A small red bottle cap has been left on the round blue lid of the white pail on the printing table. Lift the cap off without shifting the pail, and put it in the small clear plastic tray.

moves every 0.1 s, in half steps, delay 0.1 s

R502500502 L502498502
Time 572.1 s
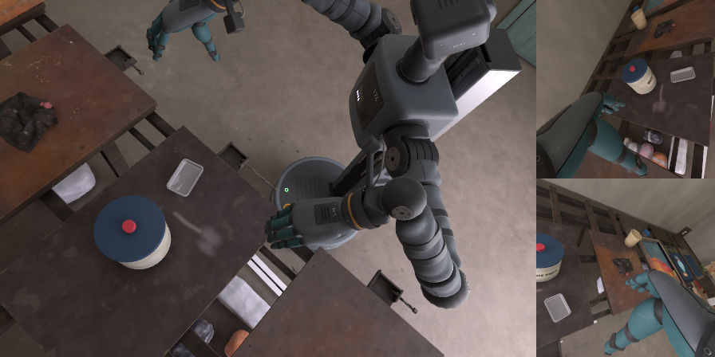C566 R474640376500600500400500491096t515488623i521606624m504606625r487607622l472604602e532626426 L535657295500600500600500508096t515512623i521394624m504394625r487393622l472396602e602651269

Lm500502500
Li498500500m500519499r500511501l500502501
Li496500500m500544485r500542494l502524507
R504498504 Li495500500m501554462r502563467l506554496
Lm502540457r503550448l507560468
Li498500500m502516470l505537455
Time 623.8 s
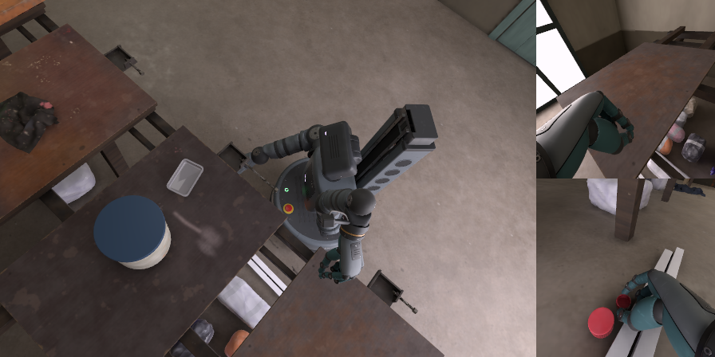C566 R452912385480589459413504550006t515539624i521579626m505540564r491538559l479538555e535837421 L564717280463591479463506593000t514461623i519451625m507457568r490459561l478460555e577737334

hold
R500494500
R500490500
R500482500 Li500498500
R502478500e489486526
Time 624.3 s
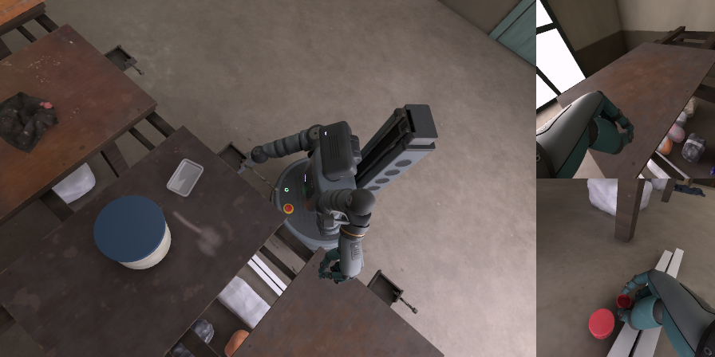C566 R452911385480589459414504550005t514540624i521580626m505540564r491538559l479538555e535837421 L564717280463591479463506593000t514461623i519451625m507457568r490459561l478460555e577737334

R502472500
R502466502
R502466500
R500468500
R500474500
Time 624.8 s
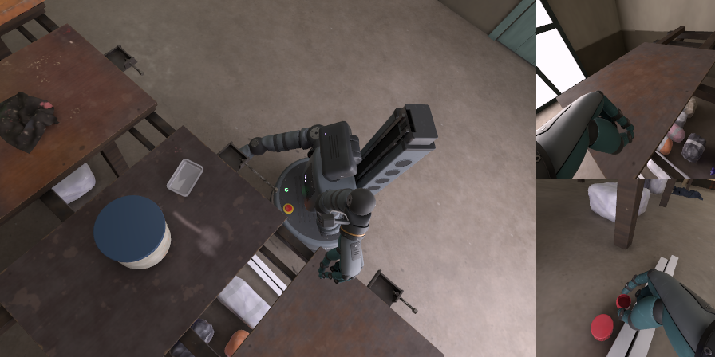C566 R452903385480589459414504550005t514540624i521580626m505540564r491538559l479538555e532832430 L564716280463591479463506593000t514461623i519451625m507457568r490459561l478460555e577737333

R500482500
R502490500
hold
hold
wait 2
R504490506
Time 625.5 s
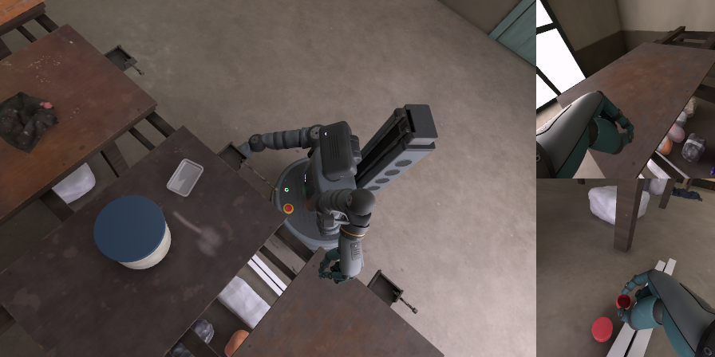C566 R452899385480589459414504550005t514540624i521580626m505540564r491538559l479538555e531831432 L564716280463591479463506593000t514461623i519451625m507457568r490459561l478460555e577737333

R505480514
R509472524
R513468531500498500500
R516462541500494500500
R520458549500492500500
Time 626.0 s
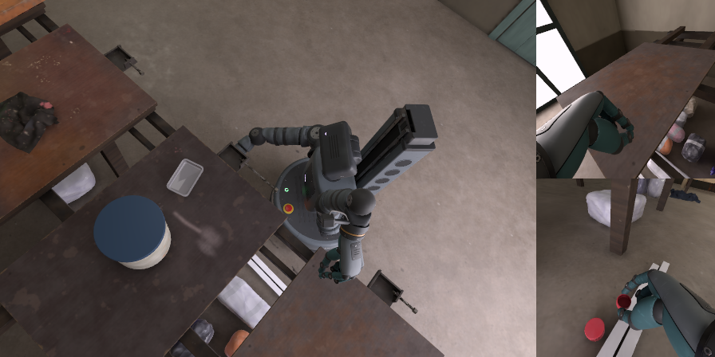C566 R454894390480589459413503550005t514540624i521580626m505540564r491538559l479538555e531828441 L564716280463591479463506593000t514461623i519451625m507457568r490459561l478460555e577737333

R521452559500488500500
R525448567500486500500
R527444575500484500500
R530440579500482498500
R530436581500482498500
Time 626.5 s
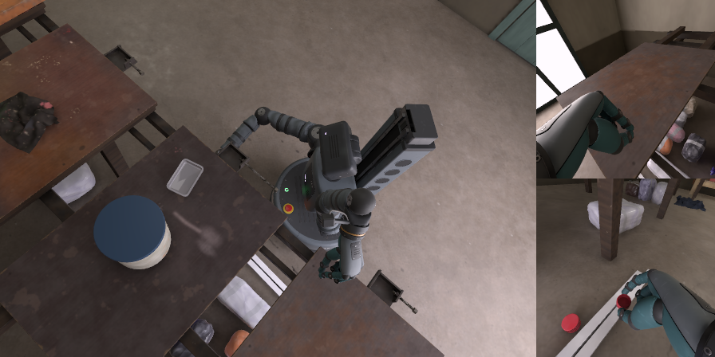C566 R460880407484589457408503540005t514540624i521580626m505540564r491538559l479538555e537819463 L564716280463591479463506593000t514461623i519451625m507457568r490459561l478460555e577737333

R530434579498482500500 Li500498500
R529432577498482500500
R527430573500484500500
R525428563500484500500
R524430555500484498500
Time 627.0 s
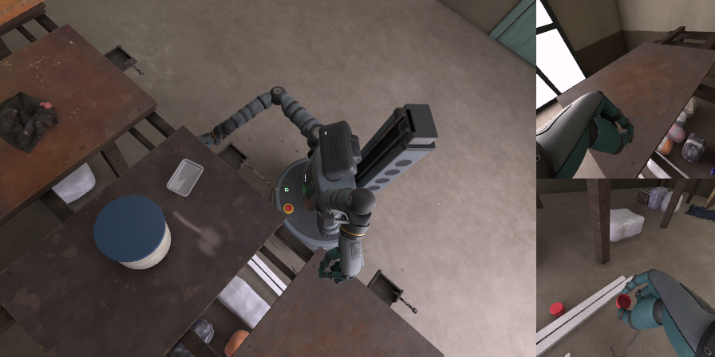C566 R469862428492589455403503524005t514540624i521580626m505540564r491538559l479538555e551807482 L564716280463590479463506593000t514461623i519451625m507457568r490459561l478460555e577737333

R520434545500486498500
R516440535500488500500
R511446525502490500500 Li500498500
R509454518502490500500
R507464512500492500500 Li500498500
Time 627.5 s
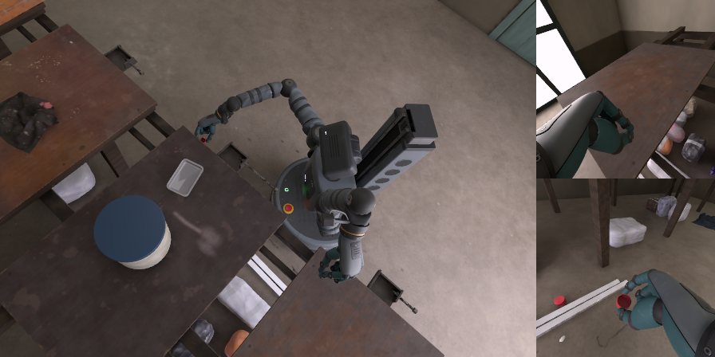C566 R474845440497589454401504512005t514540624i521580626m505540564r491538559l479538555e560801488 L564716280463590479463506593000t514461623i519451625m507457568r490459561l478460555e577737333

R506474508 Li500498500
R502484504500498500500 Li500498500
Li500498500
R500498498 Li500498500
Li500498500
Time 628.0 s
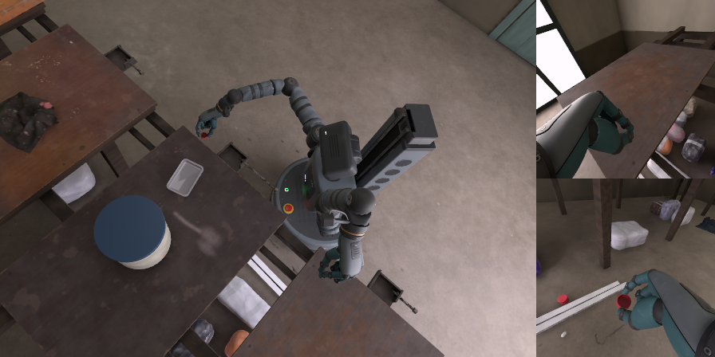C566 R475839442499589454400504508005t514540624i521580626m505540564r491538559l479538555e562800489 L564716280463590479463506593000t514461623i519451625m507457568r490459561l478460555e577737333

Li500498500
Li500498500
R500500500 Li500498500
Li500498500
R500500500 Li500498500
Li500498500
Li500498500
Li500498500
R500498498 L502498498i500498500
R500492498e498490500 L502494498i500498500e500494498
R500486500e498482500 L502488498i500498500e498488502
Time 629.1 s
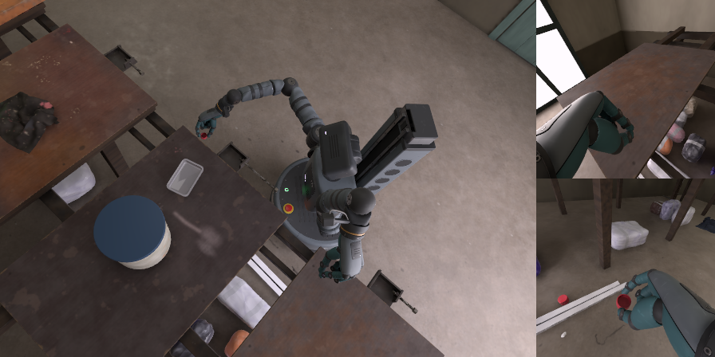C566 R475839442500589454400504508005t514540624i521580626m505540564r491538559l479538555e561800488 L564716280463591479463506593000t514461623i519451625m507457568r490459561l478460555e577737333

R500478500e500478500 L502482500i500498500e496480502
R502474500e498474500 L502476500i500498500e496474500
R502468500e498468500 L500468498i500498500e498468500
R500462500e498464500 L500462498i500498500e500462500
R500456500e498460500 L502458498i500498500e506458494
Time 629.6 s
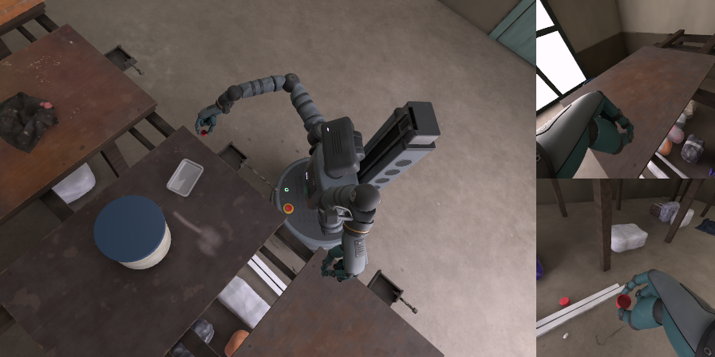C566 R475832442500589454400504508005t514540624i521580626m505540564r491538559l479538555e561793488 L564709280463591479463506593000t514461623i519451625m507457568r490459561l478460555e578731333

R502452498e498460500 L502452498i500498500e521454485
R502450498e498460500 L502452498i500498500e521454487
R500454500e498458500 L502456498i500498500e510456494
R500456500e498458500 L502458498i500498500e504458498
R500458498e498460500 L502460498i500498500e498460502
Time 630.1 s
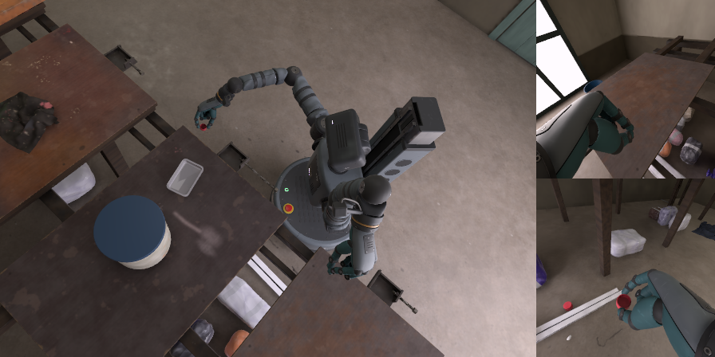C566 R475819442499589454400504508005t514540624i521580626m505540564r491538559l479538555e561782488 L564696280463591479463506593000t514461623i519451625m507457568r490459561l478460555e582718331

R502460498e498460500 L502462498i500498500e496460502
R502460500e498460500 L500460500i500498500e500460500
R500456500e498460500 L502458500i500498500e502458498
R500458500e498460500 L504460498i500498500e494460502
R502458498e498460500 L502460498i500498500e496460500
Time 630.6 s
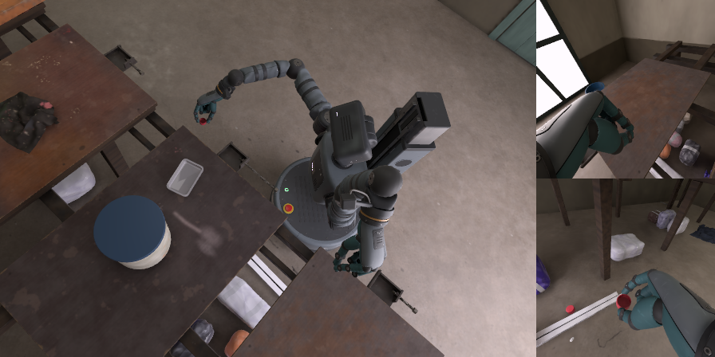C566 R475807442499589454400504508005t514540624i521580626m505540564r491538559l479538555e561771488 L564685280463590479463506593000t514461623i519451625m507457568r490459561l478460555e582707331

R502460500e498460500 L500462498i500498500e496460502
R500462500e498460500 L502462498i500498500e494462502
R500458500e498460500 L502460498i500498500e500460498
R502458498e498460500 L502460498i500498500e502460498
R502458498e498460500 L504460498i500498500e498460500
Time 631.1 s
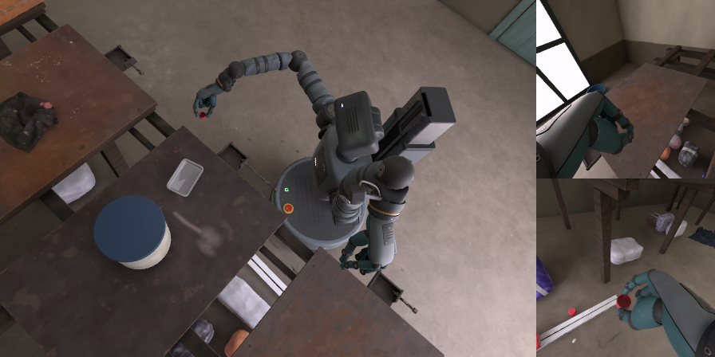C566 R475796442499589454400504508005t514540624i521580626m505540564r491538559l479538555e561760488 L564674280463591479463506593000t514461623i519451625m507457568r490459561l478460555e582696331

R500460500e498460500 L502462498i500498500e494460502
R500460500e498460500 L502462498i500498500e494462502
R502460498e498462500 L502462500i500498500e496462502
R502460498e498462500 L502462498i500498500e498462500
R502460500e498462500 L502462498i500498500e498462500
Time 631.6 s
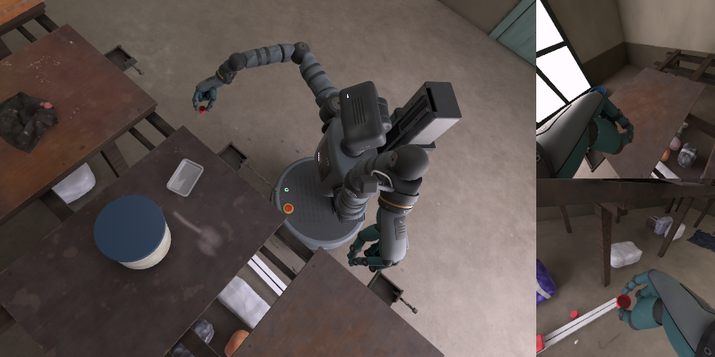C566 R475785442499589454400504508005t514540624i521580626m505540564r491538559l479538555e561748488 L564663280463590479463506593000t514461623i519451625m507457568r490459561l478460555e581685331

R500458500e498460500 L502458498i500498500e506460496
R502458500e498460500 L502460498i500498500e502458498
R502460498e498460500 L502462498i500498500e494462502
R502458498e498460498 L502460498i500498500e500460500
R500458498e498460498 L502460498i500498500e498460500
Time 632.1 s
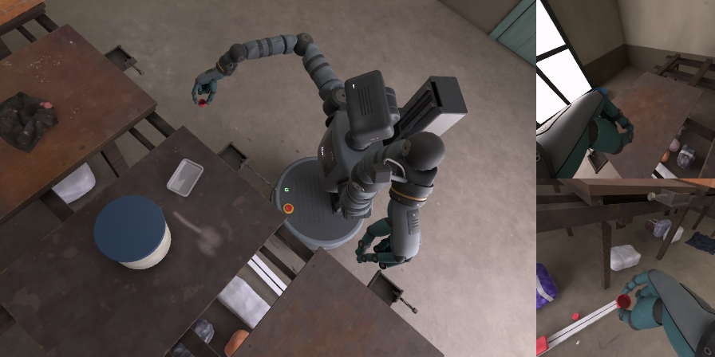C566 R475774442500589454400504508005t514540624i521580626m505540564r491538559l479538555e561737488 L564652280463591479463506593000t514461623i519451625m507457568r490459561l478460555e582674331

R502458498e498460498 L504460498i500498500e498460500
R502462500e498462500 L502462498i500498500e492462502
R502460500e498460500 L502462498i500498500e494462502
R500460500e498460498 L502462500i500498500e498460500
R500458498e498462498 L502460498i500498500e500460498
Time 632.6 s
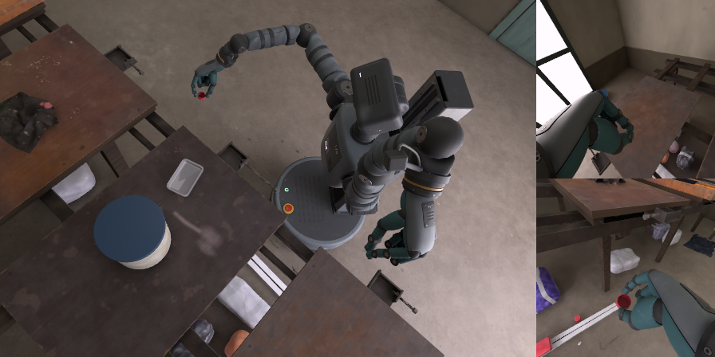C566 R475763442500589454400504508005t514540624i521580626m505540564r491538559l479538555e561726489 L564641280463591479463506593000t514461623i519451625m507457568r490459561l478460555e581663331

R502458498e498460498 L502460498i500498500e500460498
R502460498e498460500 L502462498i500498500e496462500
R502460498e498462500 L502462498i500498500e494462502
R502458498e498462498 L502460498i500498500e498460500
R502456500e498460498 L502460498i500498500e502458498
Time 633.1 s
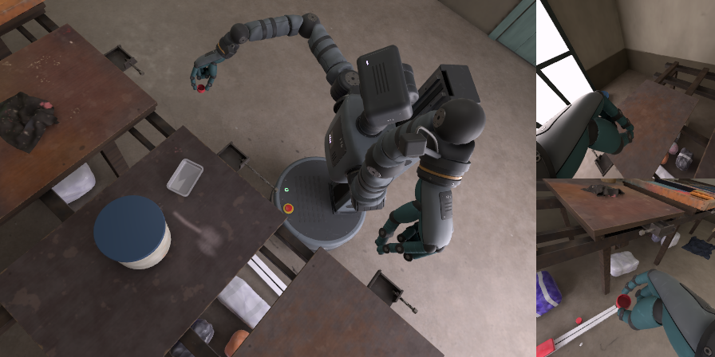C566 R475752442499589454400504508005t514540624i521580626m505540564r491538559l479538555e561715488 L564630280463591479463506593000t514461623i519451625m507457568r490459561l478460555e581652331

R502458500e498460498 L504460498i500498500e500460498
R502460500e498460498 L504462498i500498500e494462502
R500464498e498462498 L502466498i500498500e484466505
R500470498e498464498 L502472498i500498500e473468513
R502478498e498470500 L502478498i500498500e475474515
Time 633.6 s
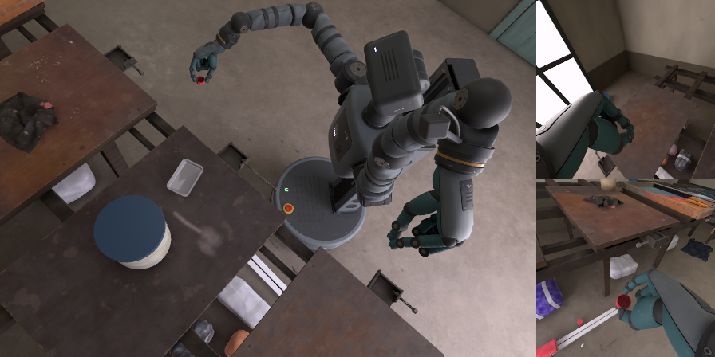C566 R475742442499589454400504508005t514540624i521580626m505540564r491538559l479538555e561704488 L564619280463590479463506593000t514461623i519451625m507457568r490459561l478460555e580641331

R502484500e498480500 L502484498i500498500e488482507
R502488500 L502490498i500498500e498490500
Li500498500
R502496498 Li500498500
Li500498500
Li500498500
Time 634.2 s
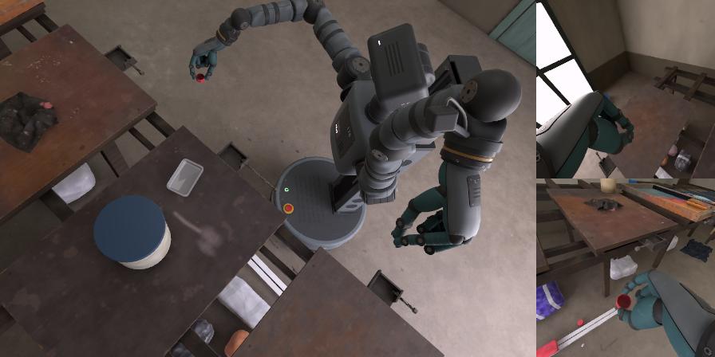C566 R475739442499589454400504508005t514540624i521580626m505540564r491538559l479538555e561700489 L564616280463590479463506593000t514461623i519451625m507457568r490459561l478460555e577637334

Li500498500
R502494498 Li500498500
R502484498500498500500 Li500498500
R502472496500496500500 Li500498500
R500460492500494500500 Li500498500
R501452486500492500500 Li500498500
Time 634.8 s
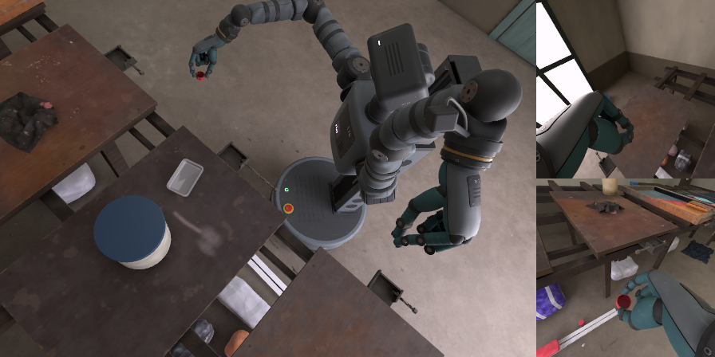C566 R475735442500589454400504507005t514540624i521580626m505540564r491538559l479538555e561699488 L564616280463590479463506593000t514461623i519451625m507457568r490459561l478460555e577637333

R501444478500490500500 Li500498500
R501438468500488500500 Li500498500
R500434452500486500500 Li500498500
R501434438500484500500 Li500498500
R501436424500482500500 Li500498500
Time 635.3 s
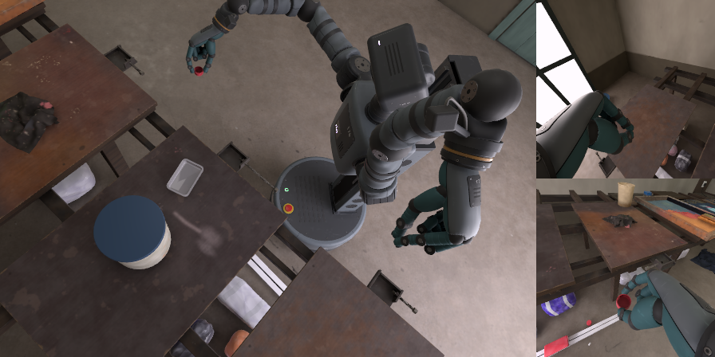C566 R474719433506589454400504495005t514540624i521580626m505540564r491538559l479538555e556695485 L564616280463590479463506593000t514461623i519451625m507457568r490459561l478460555e577637333

R500442412500482500500 Li500498500
R500454404500482500500 Li500498500
R501464398500482500500e454472448 Li500498500
R499472396500482502500e456470444 Li500498500
R499480396500482502500e455480438 Li500498500
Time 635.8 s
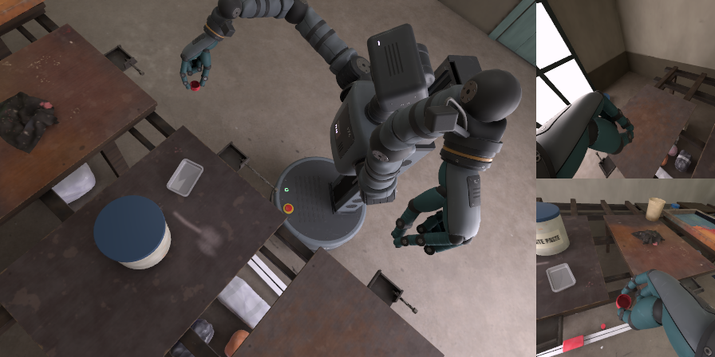C566 R474706407514589456403504478005t514540624i521580626m505540564r491538559l479538555e543688473 L564616280463590479463506593000t514461623i519451625m507457568r490459561l478460555e578637333

R499488394500482500500 Li500498500
R499496394500484500500 Li500498500
R499504394498484500500 Li500498500
R497514396498482502500 L504500500i500498500
R497524398500482502500 Li500498500
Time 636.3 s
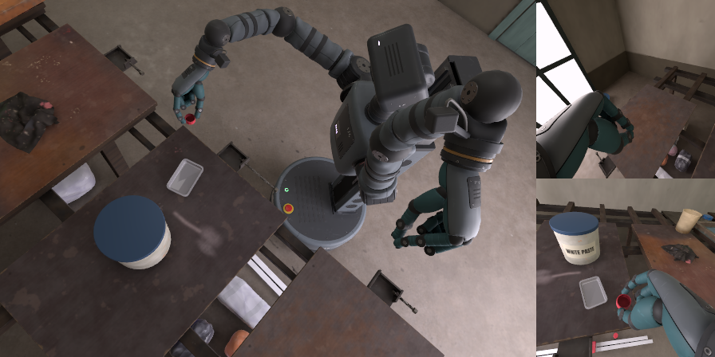C566 R474705378521589459408504461005t514540624i521580626m505540564r491538559l479538555e532684454 L564616280463590479463506593000t514461623i519451625m507457568r490459561l478460555e577637333

R496532404500482500500 Li500498500
R496542416500484500500 Li500498500
R495548432498488502500 Li500498500
R496550450498492502500 Li500498500
R500550464500496500500 Li500498500
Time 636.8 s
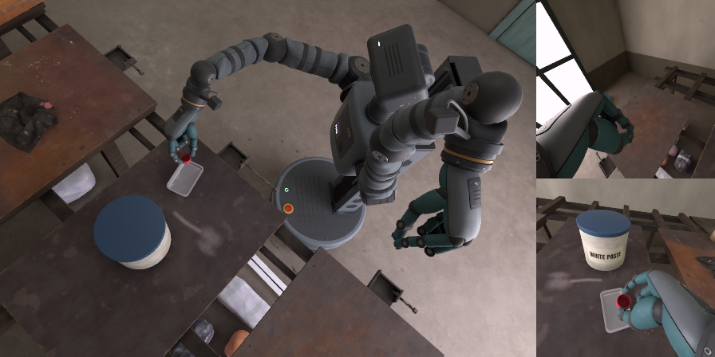C566 R472716355527589463415504448005t514540624i521580626m505540564r491538559l479538555e525688434 L564616280463591479463506593000t514461623i519451625m507457568r490459561l478460555e577637333

R501546478 Li500498500
R501540488 Li500498500
R500532496 Li500498500
R502522500 Li500498500
Li500498500
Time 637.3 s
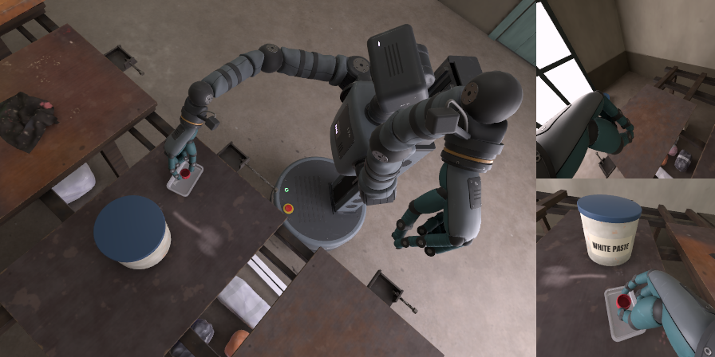C566 R472727350528589463415505447005t514540624i521580626m505540564r491538559l479538555e524694429 L564616280463591479463506593000t514461623i519451625m507457568r490459561l478460555e577637333

R502500502 Li500498500
Li500498500
Li500498500
Li500498500
Li500498500
R504498504 Li500498500
Li500498500
Li500498500
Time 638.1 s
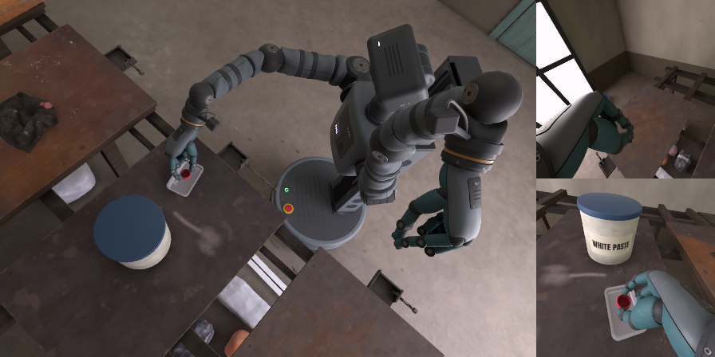C566 R472728350527589463415504447005t514540624i521580626m505540564r491538559l479538555e524695430 L564616280463591479463506593000t514461623i519451625m507457568r490459561l478460555e578637333

Li500498500
Li500498500
Li500498500
R502508502 Li500498500
R500522502 Li500498500
R498528502 Li500498500
R500526502 Li500498500
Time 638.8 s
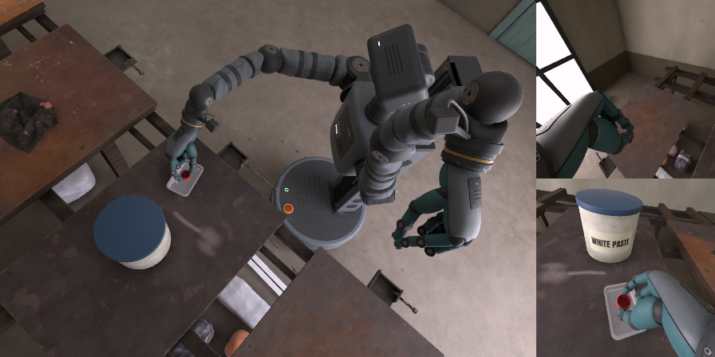C566 R472731350528589463415504447005t514540624i521580626m505540564r491538559l479538555e524696430 L564616280463591479463506593000t514461623i519451625m507457568r490459561l478460555e578637333

R502520502 Li500498500
R502514502 Li500498500
R502508502 Li500498500
Li500498500
Li500498500
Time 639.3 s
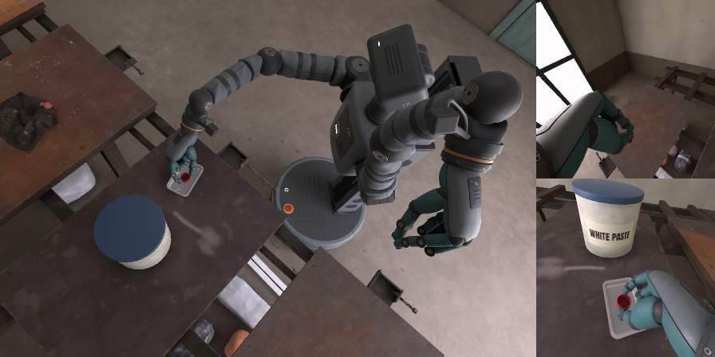C566 R471736350527589463415504447005t514540624i521580626m505540564r491538559l479538555e524699430 L564616280463591479463506593000t514461623i519451625m507457568r490459561l478460555e578637333

Li500498500
Rt500498500i500504500 Li500498500
Rt501498499i500506500 Li500498500
Li500498500
Rt500496500i500505500 Li500498500
Rt499494501i500502500 Li500498500
Li500498500
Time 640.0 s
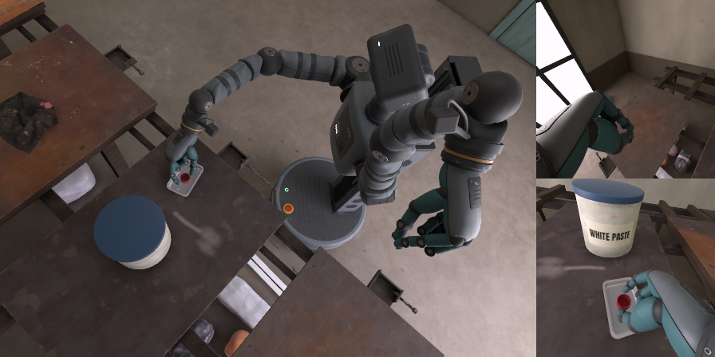C566 R471736350527589463415504447010t515538623i521586626m505540564r491538559l479538555e524699430 L564616280463591479463506593000t514461623i519451625m507457568r490459561l478460555e578637333

Li500498500
Li500498500
Li500498500
Li500498500
Li500498500
Li500498500
Li500498500
Li500498500
R502494500 Li500498500
R504486500 Li500498500
R506470502 Li500498500
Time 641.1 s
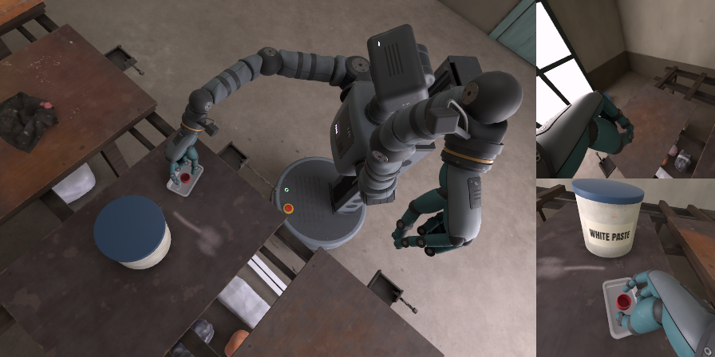C566 R471735350527589463415504447016t514533624i521587626m505540564r491538559l479538555e524699430 L564616280463591479463506593000t514461623i519451625m507457568r490459561l478460555e578637333

R506458504 Li500498500
R512442509 Li500498500
R519430513 Li500498500
R525430517 Li500498500
R529438519e507462522 Li500498500
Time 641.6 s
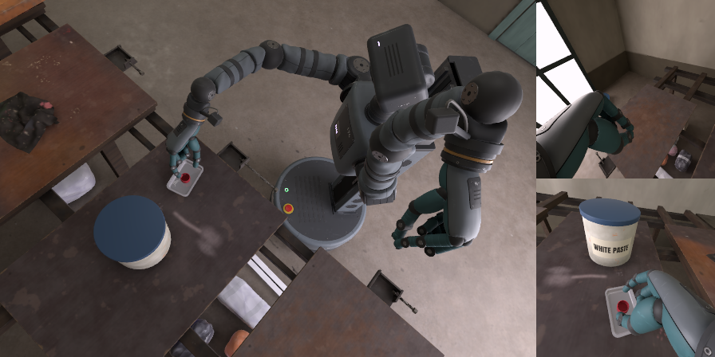C566 R474722352527589463415504447016t514533624i521587626m505540564r491538559l479538555e525692432 L564616280463591479463506593000t514461623i519451625m507457568r490459561l478460555e578637333

R527452519 Li500498500
R523466517 Li500498500
R516480511 Li500498500
R508492504 Li500498500
Li500498500
